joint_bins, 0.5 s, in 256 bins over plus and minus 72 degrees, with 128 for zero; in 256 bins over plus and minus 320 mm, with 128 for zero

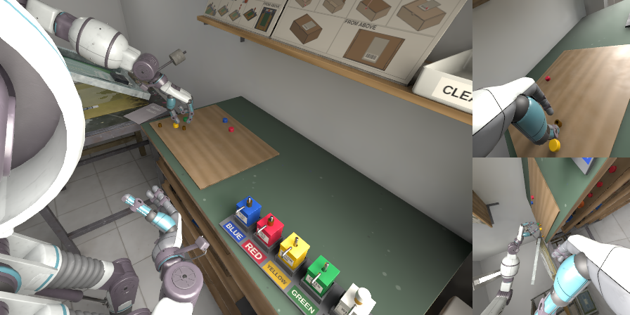R joints -6 44 -32 128 120 -39 37, 224 24 906, -29 82 50, 51 57 -64, 119, tips 21 -14 152, 30 130 154, 6 130 154. L joints 97 90 -109 119 67 -25 9, 514 438 838, 0 0 -100, -88 47 0, 13, tips 21 -35 153, 23 -81 154, 9 -54 92. Torso joints 493. Base. Camera 171 -463 1395, 45 63 -63, 83 -56 3

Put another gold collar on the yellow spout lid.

128 128 128 128 128 128 128 255 128 128 128 128 128 128 128 128 128 125 126 127 126 122 131 134 27 128 128 128 128 128 128 128 128 128 128 128 128 128
